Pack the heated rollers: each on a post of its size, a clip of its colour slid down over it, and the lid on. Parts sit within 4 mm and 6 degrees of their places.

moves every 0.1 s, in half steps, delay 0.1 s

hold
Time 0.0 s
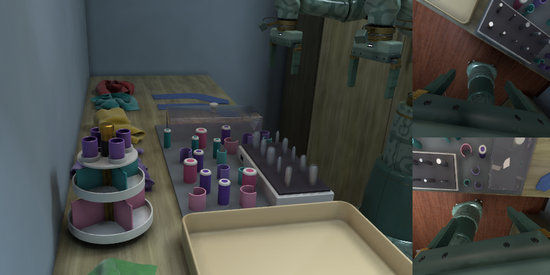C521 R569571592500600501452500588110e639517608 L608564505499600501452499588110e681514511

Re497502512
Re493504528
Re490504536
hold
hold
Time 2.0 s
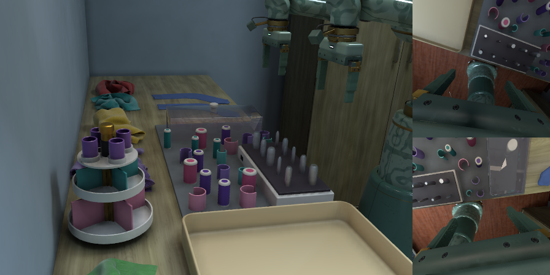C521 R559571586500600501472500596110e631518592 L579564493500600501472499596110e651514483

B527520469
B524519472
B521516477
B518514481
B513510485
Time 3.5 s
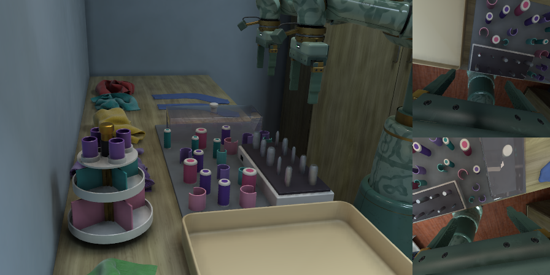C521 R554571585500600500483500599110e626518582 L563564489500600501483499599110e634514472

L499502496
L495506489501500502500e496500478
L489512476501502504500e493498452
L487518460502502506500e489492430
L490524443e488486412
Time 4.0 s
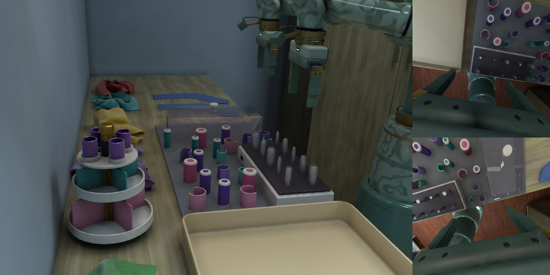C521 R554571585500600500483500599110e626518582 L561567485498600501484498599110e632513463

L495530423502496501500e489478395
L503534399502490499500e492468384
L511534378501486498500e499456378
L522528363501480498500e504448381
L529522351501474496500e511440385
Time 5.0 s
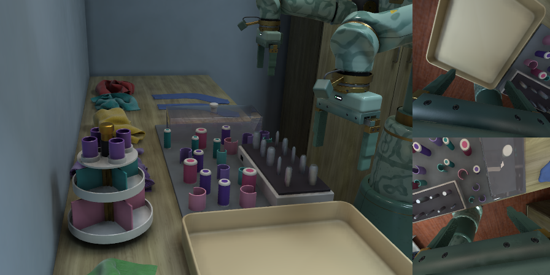C521 R554571584500600501483499599110e626517582 L571577425500600501452499588110e635490414

L506496477498494501500
L501498496
hold
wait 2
R499500502
R494500508505496503500
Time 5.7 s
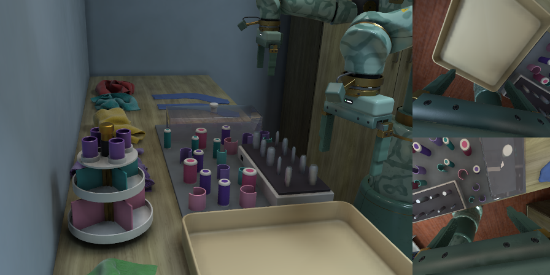C521 R554571584500600501483500599110e626517582 L571577422500600500450500586110e636489412

R488500518510492507500
R480498526517486510500e502502514
R472496533523482514500e502502520
R463494539528476517500e502502522
R456490544531470522500e502502522
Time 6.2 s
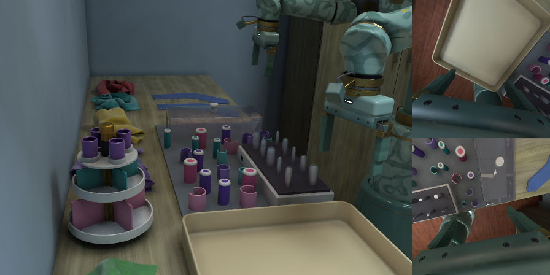C521 R548570591491599514473484595110e626518586 L571577422500600500450500586110e636489412

R446482544536466525500e503500526
R437474541541460528500e504500530
R430468532544454531500e503500534
R426462519545448533500e506498536
R420452504547440535500e505496538
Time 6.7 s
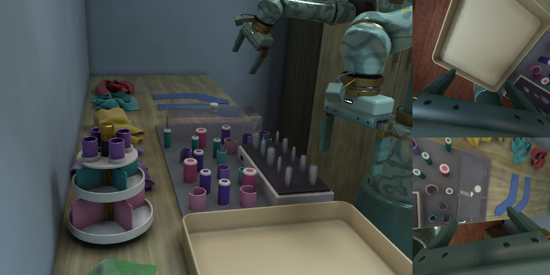C521 R532564601459583538451445568110e626518594 L571577422500600500450500586110e636489412

R420448481549434534500e503496539
R423446455553428535500e498496538
R426444429556420536500e495494535
R434444404558414536500
R444446381564410534500
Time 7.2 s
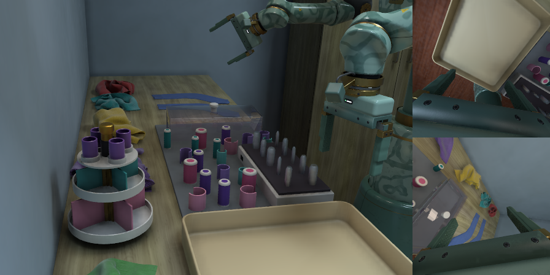C521 R512551590415546527452412498110e625516603 L571577422500600500450500586110e636489412

R457452361570408534500e471488516
R471460346576406535500e462486506
R487474337583404537500e454484500
R506492338587404538500e449482496 L502500499
R525514352592404539500
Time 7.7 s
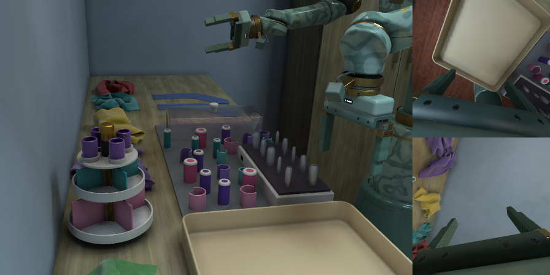C521 R504542552407519468514437423110e614512604 L571577422500600500450500586110e636489412

R539536373594402538500
R550560403593404536500e443474489
R553576437590408533500e450474483
R556588472589410529500e450472485
R553592510588414523500e450468491
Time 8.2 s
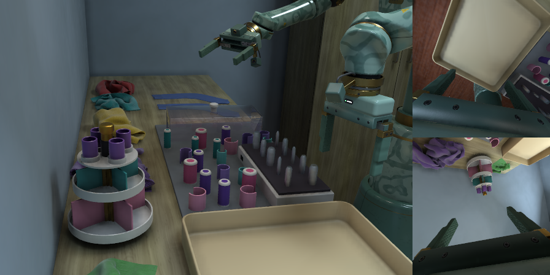C521 R515556526448542426585516449110e600506601 L572577422500600500450500586110e636489412

R546588545584420518500e454468492
R535580571581424515500e456468492
R524566591575432508500e460470490
R517550603569438503500e464472491
R509532606563446501500
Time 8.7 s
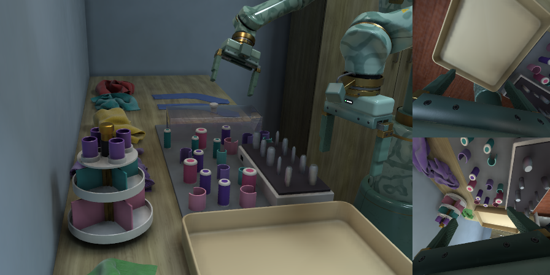C521 R525576542485585450588535533110e590498599 L572577422500600500450500586110e636489412

R503520605558454500500
R497510599551462498500
R495500585543470496500
R494494568534476495500
R496494551526482497500
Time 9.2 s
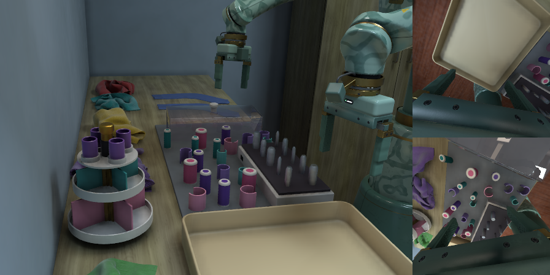C521 R525580567498599490568509573110e585493599 L572577422500600500450500586110e636489412

R497494534516490498500
hold
R499498504502498499500
hold
hold
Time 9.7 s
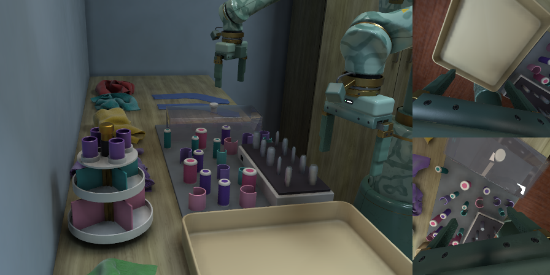C521 R524579573500600500563500578110e584492598 L572577422500600500450500586110e636489412

hold
R502504499e507516496 L500504500
R502520499e516540489 L500520500e504530505
R502536499e518558484 L501536502e507552509
R501544502e516564483 L502544501e509560510
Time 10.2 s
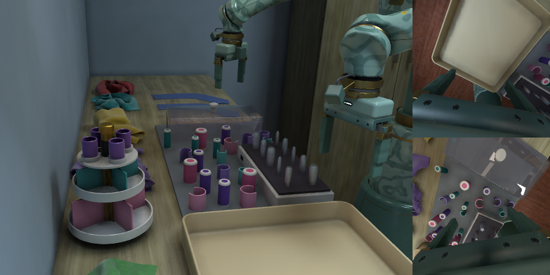C521 R525582572500600500563500578110e586498596 L572580422500600500450500586110e637494413

R498540501e517562485 L500538500e508554506
R501528502e514548484 L500526500e506540507
Re512526484 L502510499500500500500e504520507
L502500499
hold
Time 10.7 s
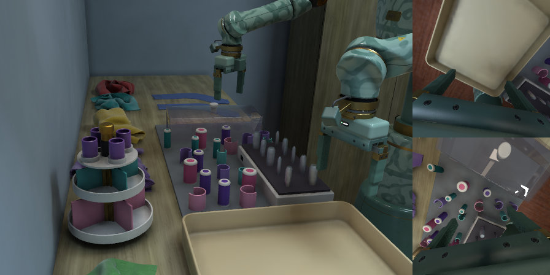C521 R524589573500600500563500578110e589508592 L571587422500600500450500586110e638503415

hold
hold
hold
R500498500
L500498500
Re504512505 Le501506498
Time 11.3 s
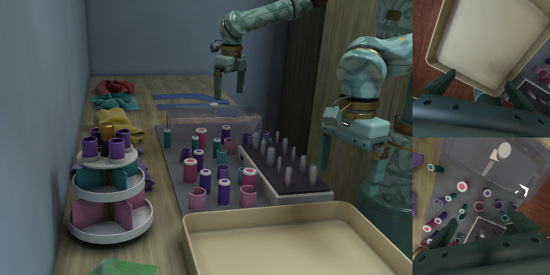C521 R524589573500600500563500578110e589508592 L572587422500600500450500586110e638503415

hold
Re505518509 Le502510493
Re505518509 Le502508491
Re505524509 Le504512491
Re505522509 Le504512491
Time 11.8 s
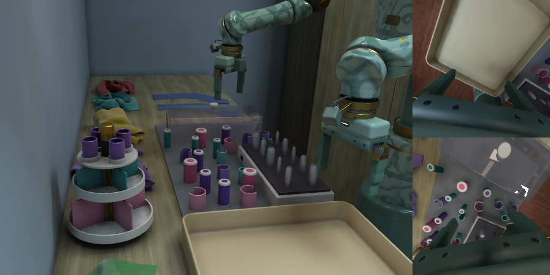C521 R524589573500600500563500578110e590513594 L571587422500600500450500586110e639505413

Re505524509 Le504512491
Re505526509 Le504514491
Re505528511 L500498500e503516489
Re503530512 Le503516489
R500498500e503532510 Le503518487
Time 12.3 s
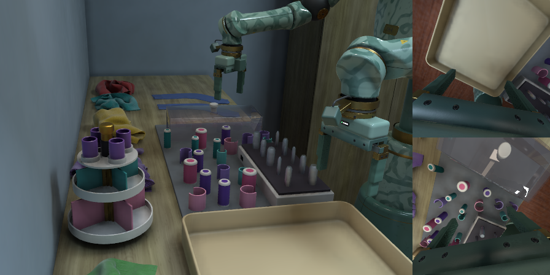C521 R524589573500600500563500578110e591520597 L572587422500600500450500586110e640509410

Re502534508 L500498500e503518487
Re502534508 Le503520487
R502498501e500536508 Le503520487
Re500538508 Le503522487
Re498540509 Le502522485
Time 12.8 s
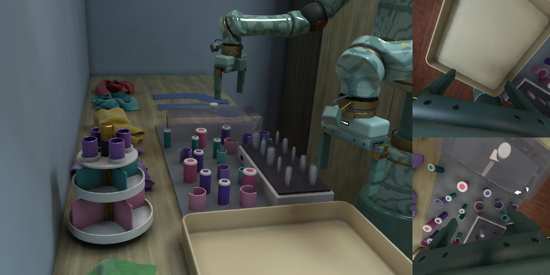C521 R525589573500600500563500578110e592530599 L572587422500600500450500586110e641515407

Re498540507 Le502524485
Re495540505 L500498500e500524485
Re495540504 Le500522485
Re495540504 Le500524485
Re492540502 Le498524486
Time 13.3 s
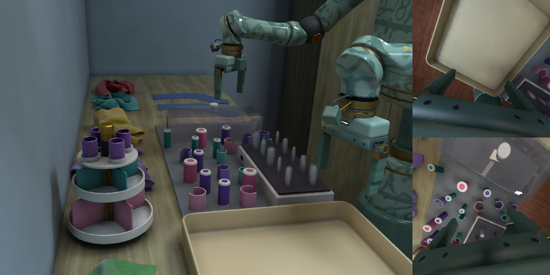C521 R525589572500600500563500578110e591541601 L572586422500600500450500586110e641521403

R500498500e492538502 Le499524488
Re490536503 Le499522488
Re490536503 Le497522488
Re490538503 Le497522488
Re488536503 Le497522488
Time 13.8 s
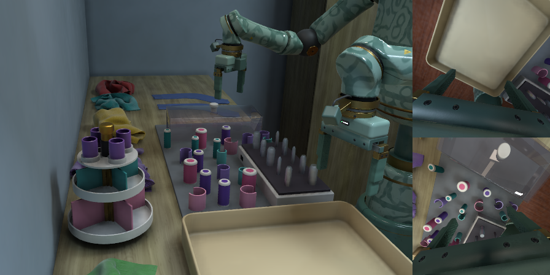C521 R525589572500600500563500578110e589551602 L572586422500600500450500587110e641527399

Re487534506 Le497522488
Re484532509 Le497522488
Re482530511 L501500502e495522489
R501500502e480524518 Le495522489
Re478518525 Le495522491
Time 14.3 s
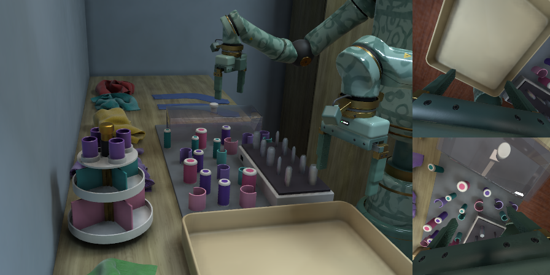C521 R524589572500600500563500578110e584559604 L571586422500600500450500587110e640532396

Re477514529 Le495522491
Re475510530 Le495522491
Re476508532 Le495520491
Re474506532 Le493520491
Re474504532 Le493522491
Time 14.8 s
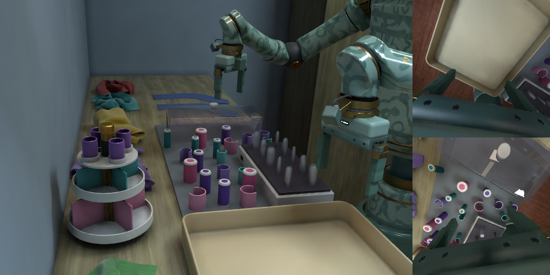C521 R524589572500600500563500578110e578562612 L572586422500600500450500587110e638538394

Re475502530 Le493522491
Re476502525 Le493522491
Re477504523 Le493522491
Re477504521 Le492522492
R502500499e477502521 Le492522492
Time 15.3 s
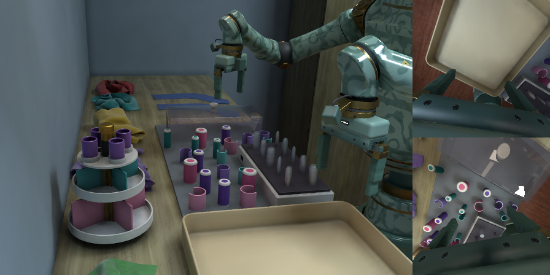C521 R524589572500600500563500578110e572562619 L572586422500600500450500587110e636544392

Re479502521 L501500502e492522492
Re480502518 Le492522492
Re480504516 Le492522494
Re479504514 Le490524494
Re480504512 Le490522494
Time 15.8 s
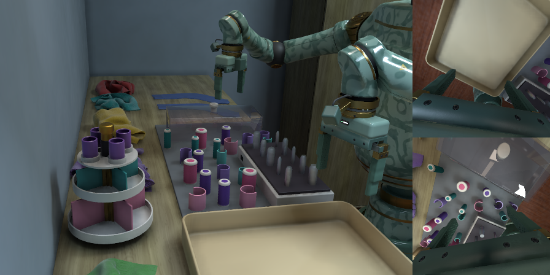C521 R524589572500600500563500578110e566563624 L572586422500600500450500587110e634550390

Re484504511 Le493518496
R502500501e488502508 L500500500500498500500e493516496
Re490502507 Le493516496
Re489504505 Le495514497
Re489504505 Le495514497
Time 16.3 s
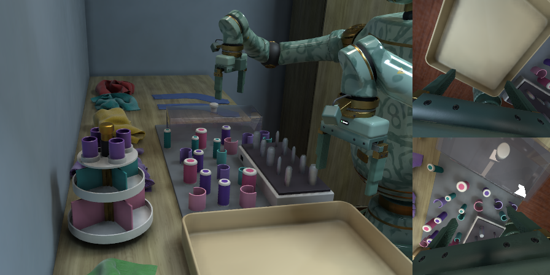C521 R525589573500600500563500578110e563564626 L571586422500600500449500586110e632554389

R500502500e491502505 Le495512497
Re493502504 L502502499e495510497
Le496510499
Re494502502 Le498508499
hold
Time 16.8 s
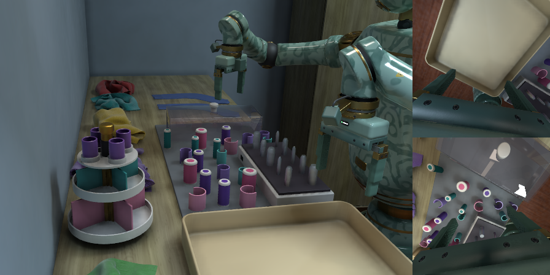C521 R524589572500600500563500578110e561564627 L572587422500600500449500586110e631556388

Re496502501 Le498506499
hold
hold
hold
hold
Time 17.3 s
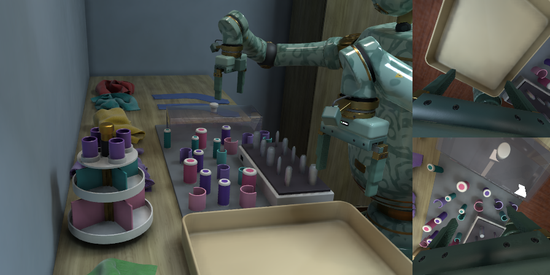C521 R524589573500600500563500578110e561564627 L572587422500600500449500586110e631557388

R485484498500488500500
R466474497500474500460
R440492494500458500460e477490469 L500500500
R425526492501446502460e475514457
R429562493501440502480e483544455
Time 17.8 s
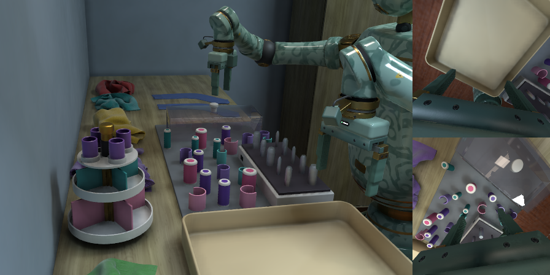C521 R513589571500600500539500592062e556563621 L572587422500600500449500586110e630557388

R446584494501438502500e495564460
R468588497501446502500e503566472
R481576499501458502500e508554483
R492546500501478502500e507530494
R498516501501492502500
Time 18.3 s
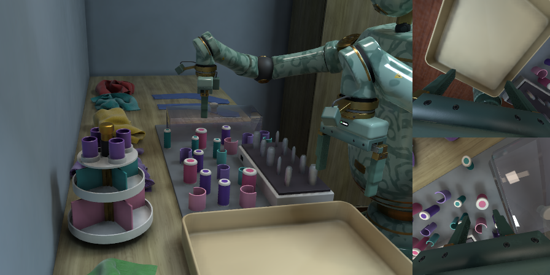C521 R504607571501600500499500600051e556576615 L571587422500600500449500586110e630557388

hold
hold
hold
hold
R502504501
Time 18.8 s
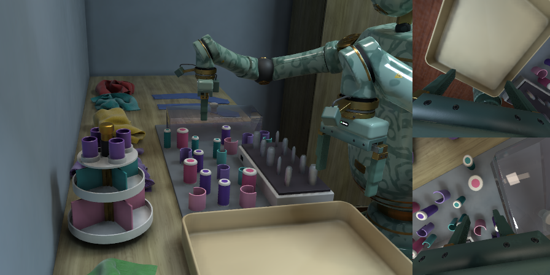C521 R505607571500600500498500600051e556576615 L571587422500600500449500586110e630557388

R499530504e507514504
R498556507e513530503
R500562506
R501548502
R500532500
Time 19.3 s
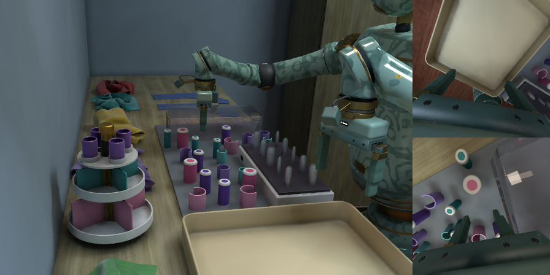C521 R504619572500600500498500600051e559583614 L571587422500600500449500586110e630557388

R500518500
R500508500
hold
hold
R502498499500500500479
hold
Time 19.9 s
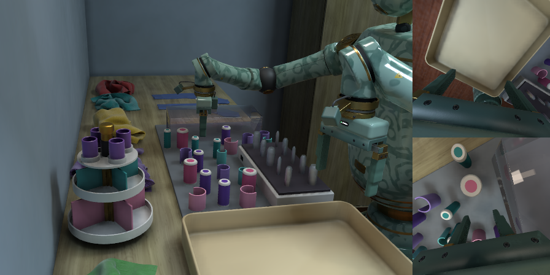C521 R504622572500600500498500600051e560585614 L571587422500600500449500586110e630557388

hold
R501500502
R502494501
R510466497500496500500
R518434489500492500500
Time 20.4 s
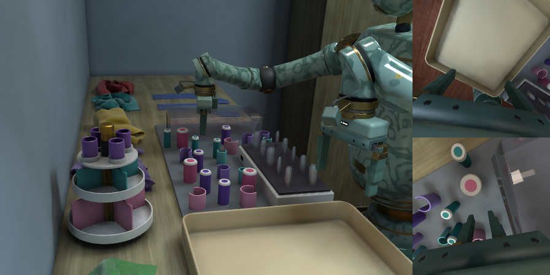C521 R505619571500600500497500600030e559583615 L571587422500600500449500586110e630557388

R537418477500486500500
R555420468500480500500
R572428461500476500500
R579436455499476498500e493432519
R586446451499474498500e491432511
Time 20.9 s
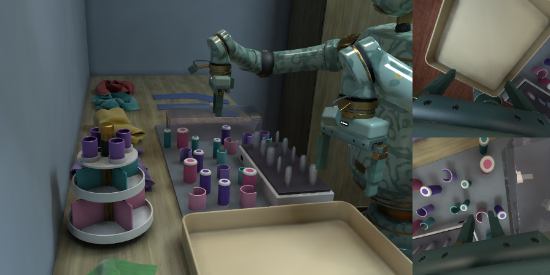C521 R519600563499600500479500598030e557567620 L571587422500600500449500586110e630557388

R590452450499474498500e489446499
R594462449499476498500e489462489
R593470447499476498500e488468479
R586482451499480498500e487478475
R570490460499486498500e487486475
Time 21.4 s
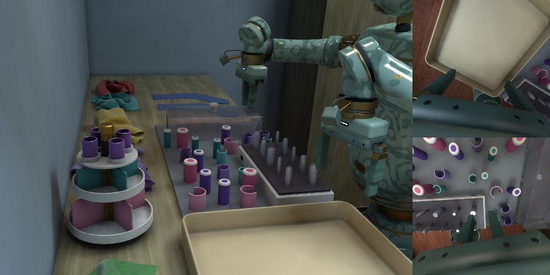C521 R542591549499600500459500591030e554557617 L572587422500600500449500586110e630557388

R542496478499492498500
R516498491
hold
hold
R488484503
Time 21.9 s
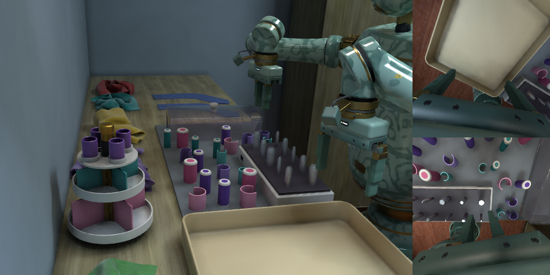C521 R547590546500600500456500590030e553556615 L571587422500600500449500586110e630557388

R472472512500500500504e504464507
R444482524e506480515
R422504532500500500509e506512513
R409524538e504536507
R409534538500500500507
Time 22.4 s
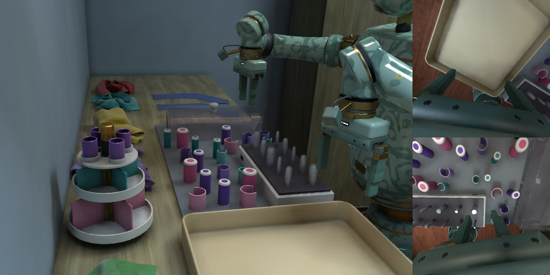C521 R532589553501600500456500590043e554556618 L571587422500600500449500586110e630557388

R413540537501500502500
R413544537
R411546538
R413546537e497548474
R415546536
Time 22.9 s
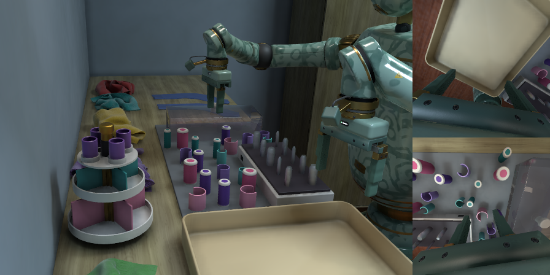C521 R508600563501600500456500590050e554566614 L571587422500600500449500586110e630557388

R416548534
R423542530
R439534526
R467520516
hold
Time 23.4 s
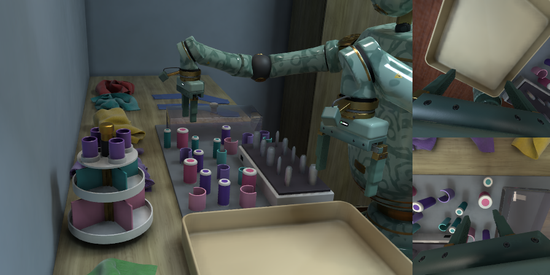C521 R492610570501600500456500590050e552572605 L571587422500600500449500586110e630557388

hold
hold
R496490501
R492484500
R488494501
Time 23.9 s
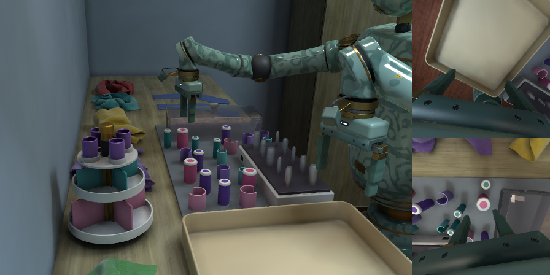C521 R490608570500600500456500590050e551571605 L571587422500600500449500586110e630557388

R488510501
R492512502
hold
hold
hold
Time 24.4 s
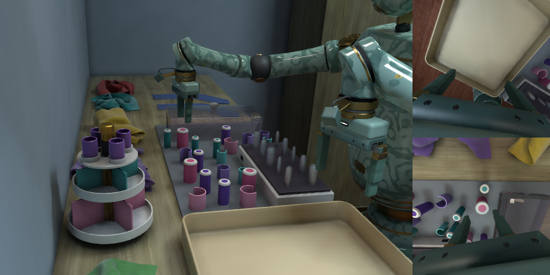C521 R489610570500600500456500590050e551572603 L571587422500600500449500586110e630557388

hold
R496532501
R492562502
R492568502
R496550501
R502534501
